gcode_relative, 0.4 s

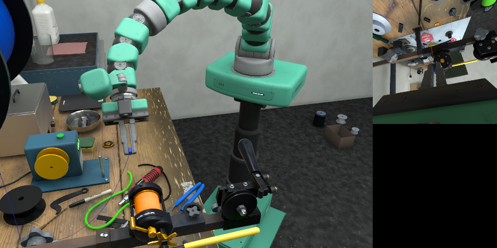R 787 -21 279, 53 53 -67, -70 72 1, 7. Camera 1239 422 736, -72 -45 -53, -53 85 0

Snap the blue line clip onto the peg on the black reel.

G91 G1 X25.9 Y45.6 Z33.4 A11.2 B-11.2 C-1.0 S0.1
